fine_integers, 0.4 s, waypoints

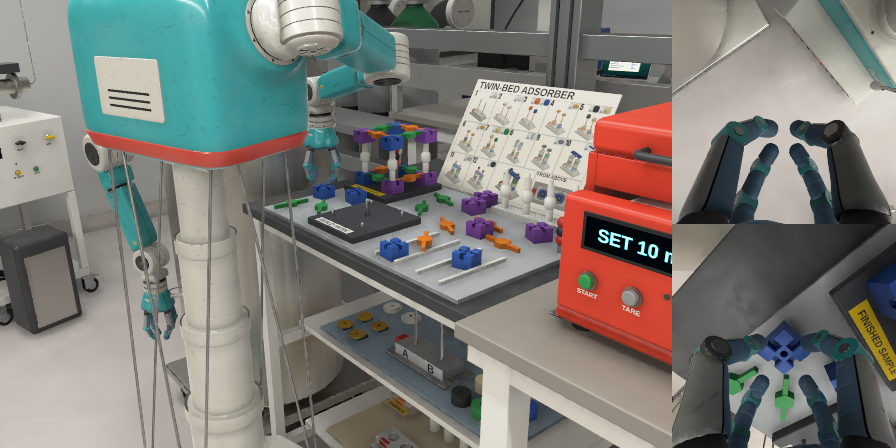R 417 48 925, 0 0 -100, -14 -99 0, 48, tips 0 -31 123, 30 0 123, 0 30 123, -30 0 123. L 82 341 532, 0 0 -100, 0 -100 0, 20, tips 0 17 123, 17 0 123, 0 -17 123, -17 0 123. Base. Camera -755 -1005 1361, 71 62 -34, 64 -76 -4
41734,4828,92504,31318,-2210,-14,4754,0,-3076,12305,3019,0,12347,0,3017,12348,-3019,0,12347,8183,34130,53244,-31412,-3,32,1992,0,1681,12311,1677,0,12318,0,-1651,12322,-1676,0,12319,0,0,0

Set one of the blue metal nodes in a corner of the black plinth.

41748,4615,88615,31353,-2209,150,4790,0,-3085,12347,3052,0,12355,0,3051,12356,-3053,0,12356,8165,34124,53240,-31412,-2,29,1985,0,1687,12311,1708,0,12331,0,-1640,12347,-1708,0,12332,-14,0,0
